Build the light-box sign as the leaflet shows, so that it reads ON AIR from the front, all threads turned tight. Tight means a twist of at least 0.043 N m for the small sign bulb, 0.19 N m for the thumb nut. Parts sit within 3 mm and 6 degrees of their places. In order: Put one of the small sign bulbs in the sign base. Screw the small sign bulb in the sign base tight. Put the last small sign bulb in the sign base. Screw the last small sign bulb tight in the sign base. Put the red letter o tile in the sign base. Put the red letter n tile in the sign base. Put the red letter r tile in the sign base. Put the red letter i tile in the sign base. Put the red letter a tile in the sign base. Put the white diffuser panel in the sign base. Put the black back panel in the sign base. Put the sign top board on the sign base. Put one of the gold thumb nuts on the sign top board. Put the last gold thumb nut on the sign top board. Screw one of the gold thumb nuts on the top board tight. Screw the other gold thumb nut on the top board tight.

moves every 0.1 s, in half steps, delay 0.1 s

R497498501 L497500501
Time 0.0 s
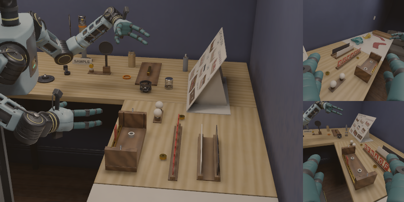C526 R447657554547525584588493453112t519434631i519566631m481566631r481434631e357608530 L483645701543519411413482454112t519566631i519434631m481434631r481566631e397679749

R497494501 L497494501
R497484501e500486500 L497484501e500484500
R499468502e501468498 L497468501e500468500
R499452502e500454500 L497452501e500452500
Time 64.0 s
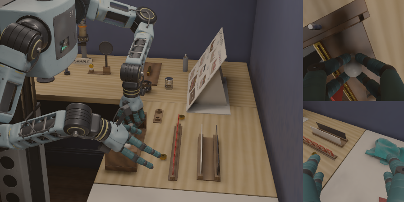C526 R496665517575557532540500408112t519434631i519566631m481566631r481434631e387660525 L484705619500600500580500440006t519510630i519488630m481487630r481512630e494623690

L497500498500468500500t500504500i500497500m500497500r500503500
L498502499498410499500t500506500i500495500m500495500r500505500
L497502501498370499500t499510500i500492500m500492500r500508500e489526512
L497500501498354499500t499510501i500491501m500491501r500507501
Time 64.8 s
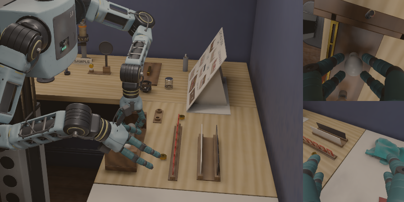C526 R496665517575557532540500408112t519434631i519566631m481566631r481434631e387660525 L484705619500600500597500524029t518522631i519477631m481477631r481521631e491628692

L498500503500352500500
L499500502500352500500i500501500e482530508
L499500502501350498500
L499500502499350497500
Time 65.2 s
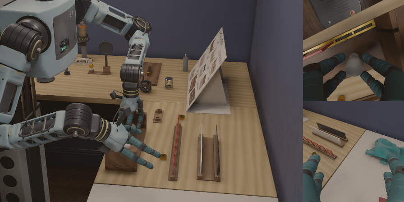C526 R496665517575557532540500408112t519434631i519566631m481566631r481434631e387660525 L484705619500600500542500591026t518521631i519479631m481479631r481521631e487635694

L499500502498350499500
L499500502498350499500
L499498502500350500500e473534503
L497500501500352500500
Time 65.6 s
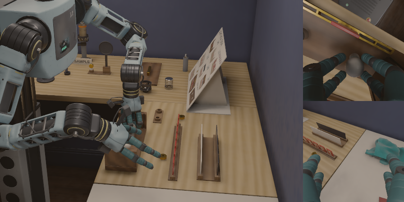C526 R496665517575557533540500408112t519434631i519566631m481566631r481434631e387660525 L484705619500600500455500589026t518521631i519479631m481479631r481521631e483641695

L497500501500352500500
L497500501500352500500
L499500502501350498500e469534499
L498500503501350498500t500495500i500505500m500505500r500495500
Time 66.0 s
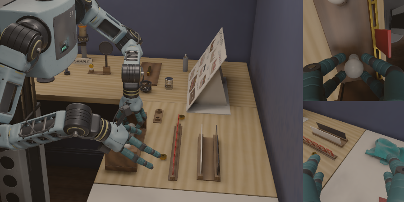C526 R496665517575557533540500408112t519434631i519566631m481566631r481434631e387660525 L484705619499600500402499522026t518521631i519479631m481479631r481521631e478647695

L498500503501350498500
L496500503498360499500t500495500i500505500m500505500r500495500
L497500501498402499500t500495500i500505500m500505500r500495500
L499500502501448498500t500495500i500505500m500501500r500495500
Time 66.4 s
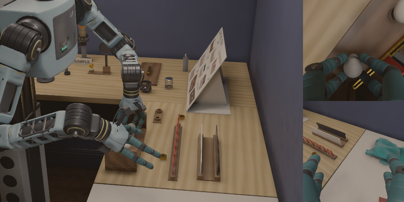C526 R496665517575557533540500408112t519434631i519566631m481566631r481434631e387660525 L484705619499600500422500438017t518516631i519483631m481482631r481517631e471653694

Lt500495500i500500499r500501500
Lt500498499i500504498m500506498r500496498
Lt500496498i500510496m500513496r500490496
Lt500493496i500516494m500517493r500484494
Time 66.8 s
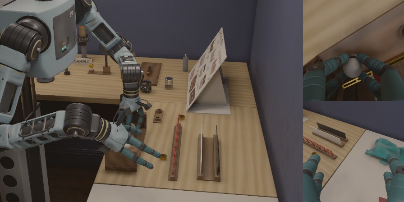C526 R496665517575557532540500408112t519434631i519566631m481566631r481434631e387660525 L484705619500600501438500422012t518513631i519484631m481483632r481515631e469655694

L499498502500528500500t500492496m500517493r500485494
L497498501500574500500t500496498i500509497m500511496r500490496e527476506
L497500501500616500500i500508497
L497500501499640502500i500510496m500511495r500488495
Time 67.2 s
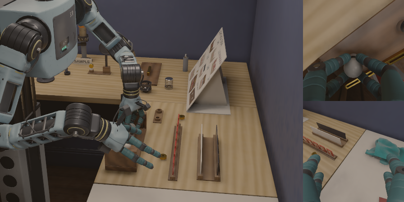C526 R496665517575557532540500408112t519434631i519566631m481566631r481434631e387660525 L484705619500600501426501433007t519511630i519488630m481486631r481513631e471654694

L497500501499648502500t500495499i500511496m500513495r500487495
L497500501499650502500t500494498i500513495m500514494r500485494
L500500500500648500500e538460501
L500500500500648500500
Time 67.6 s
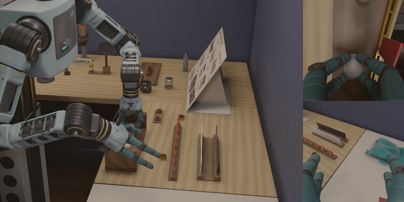C526 R496665517575557532540500408112t519434631i519566631m481566631r481434631e387660525 L484706619500600500401500512007t519511630i519488630m481486631r481513631e477648695

L500500500500648500500i500512495r500486494
L500500500500650500500
L500500500500650500500
L500500500500650500500
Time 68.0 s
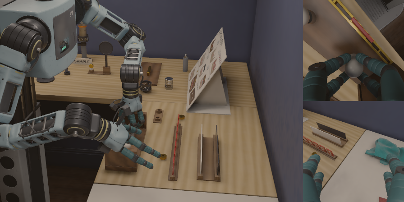C526 R496665517575557532540500408112t519434631i519566631m481566631r481434631e387660525 L484706619501600500447500585006t519511630i519488630m481487630r481514631e483641695

L500500500500648500500e528460491
L500500500500648500500
L500500500500648500500m501512495r501484493
L500500500500650500500
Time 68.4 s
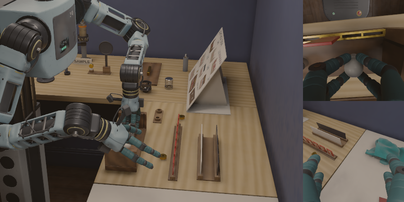C526 R496665517575557532540500408112t519434631i519566631m481566631r481434631e387660525 L484706619500600500532500595007t519511630i519488630m481487630r481514631e487635694

L499500497500650500500
L499500497500650500500
L499500497500650500500
L499500497500650500500e520462484
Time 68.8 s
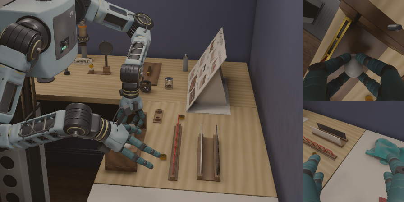C526 R496665518575557532540500408112t519434631i519566631m481566631r481434631e387660525 L484706619500600500594500534007t520511630i519488630m481487630r481514631e491629692

L499500497500650500500
L499500497500648500500t499494498i501512495m501511496r501485494
L499500497498648499500
L498500499498650499500
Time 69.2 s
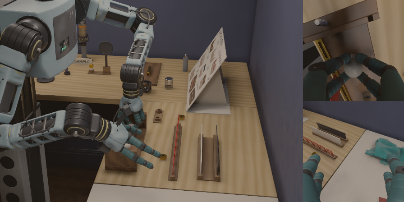C526 R496665518575557532540500408112t519434631i519566631m481566631r481434631e387660525 L484706619500600500585501448007t520511630i519488630m481487630r481513630e494623690

L497500498498622499500t499497499i501506498m501506498r501493497
L497500498500574500500t501500500i500501500m500501500r500501500
L498500499500506500500t500502500i500498500m500498500r500502500
L498500499500438500500t500505500i500496500m500496500r500504500
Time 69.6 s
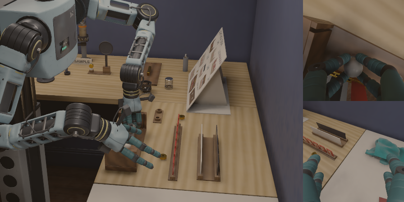C526 R496665517575557532540500408112t519434631i519566631m481566631r481434631e387660525 L484706619500600500529500404008t519511630i519487631m481486631r481514631e496619688

L498500499500392500500t499508500i500494499m500494499r500506500e492522509
L497500501500368500500t499509501i500493500m500493500r500507500
L497500501500360500500t499505501i500493500m500493500r500504500
L497500501500358500500i500495500m500498500
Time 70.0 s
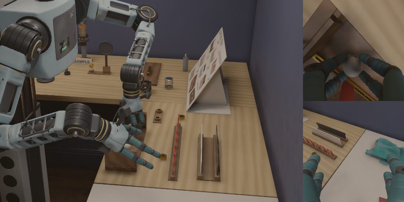C526 R496665517575557532540500408112t519434631i519566631m481566631r481434631e387660525 L484706619499600500570500429021t519518630i519481631m481481630r481519631e495621689

L499500502500356500500i500499500m500501500
L499500502500356500500i500501500
L499500502501358498500
L499500502501358498500e483528509
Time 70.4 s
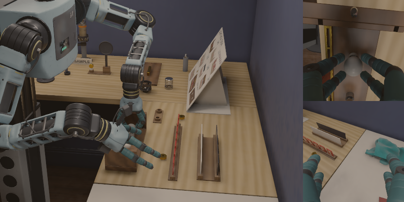C526 R496665517575557532540500408112t519434631i519566631m481566631r481434631e387660525 L484706619499600500600501507026t518520631i519478631m481479630r481521631e492628691

L499500502500358500500
L499500502498358499500
L496500503500358500500
L496500503500358500500
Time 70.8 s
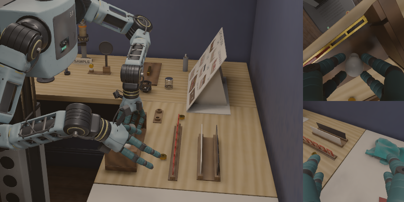C526 R496665517575557533540500408112t519434631i519566631m481566631r481434631e387660525 L484706619500600500561500579025t518520631i519479631m481479630r481521631e488633693

L499500502500358500500e480530507
L499500502501358498500
L499498502501358498500
L499498502501356498500
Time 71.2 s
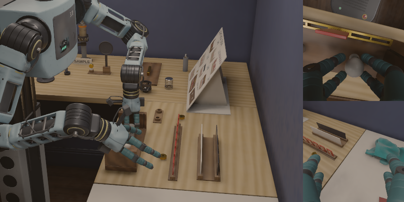C526 R496665517575557533540500408112t519434631i519566631m481566631r481434631e387660525 L484706619500600500480500598025t518520631i519479631m481479630r481521631e485639694

L499500502498356499500
L499500502498358499500e473532503
L497500501498358499500t500495500i500504500m500504500r500496500
L496500503500358500500
